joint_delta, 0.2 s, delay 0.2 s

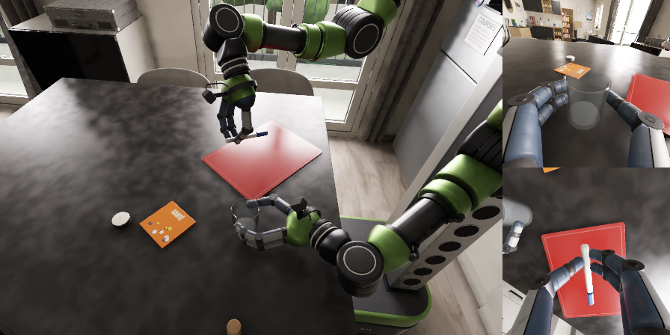R joints -26 35 67 44 -106 79, 578 117 995, 7 13 -99, 72 -70 -4, 6, tips 0 -11 145, 12 12 146, -12 12 146. L joints 38 -9 84 83 -87 -8, 524 301 924, 97 -18 -17, -18 -98 0, 51, tips 0 34 145, 12 -34 147, -12 -34 147. Torso joints 719. Camera 488 632 1399, 7 -71 -70, -99 -11 2

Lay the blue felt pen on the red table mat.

R488493413443495546494t500509496i500492497m500493497 L500500500500500500485t500489498i500509498m500509499
